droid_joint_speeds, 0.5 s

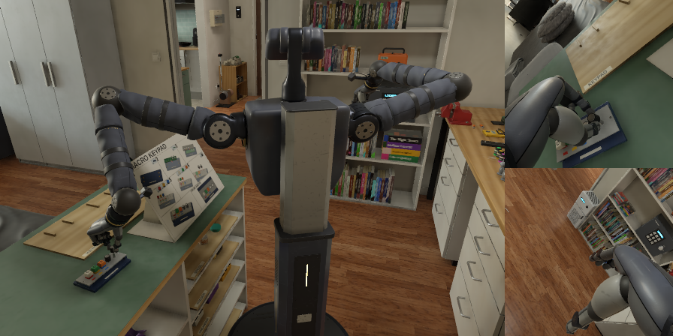R joints 11 107 1 118 92 -59 32, 461 -401 290, 0 0 -100, 100 0 0, 96, tips 15 -12 123, 21 106 124, 4 106 125, -13 107 122, -28 104 102. L joints -18 111 -120 122 116 79 28, -49 574 63, 3 3 -100, -53 -85 -4, 4, tips 16 -33 124, 16 -59 126, 7 -45 63, -10 -43 55, -22 -42 50. Torso joints 668. Base. Camera -983 264 714, 90 -12 -41, -14 -99 -2

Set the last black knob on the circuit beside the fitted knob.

[0.00, 0.00, 0.00, 0.00, 0.00, 0.00, 0.00, 0.00, 0.000, 0.000, 0.000, 0.000, 0.000, 0.000, 0.000, 0.000, 0.000, 0.000, 0.000, 0.000, 0.000, 0.000, 0.000, 0.02, -0.04, 0.01, -0.02, 0.03, -0.01, -0.03, 1.00, 0.000, 0.000, 0.000, 0.000, 0.000, 0.000, 0.000, 0.000, 0.000, 0.000, 0.000, 0.000, 0.000, 0.000, 0.000, 0.000, 0.000, 0.000, 0.000]
